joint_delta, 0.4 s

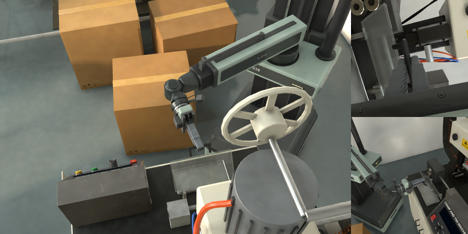R joints 25 39 84 -80 2, 704 -30 945, 58 81 -10, 7 8 99, 10. Torso joints 472. Camera 1282 302 2037, -47 -35 -81, -55 84 -4

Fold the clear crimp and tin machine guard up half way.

R501500502499496530
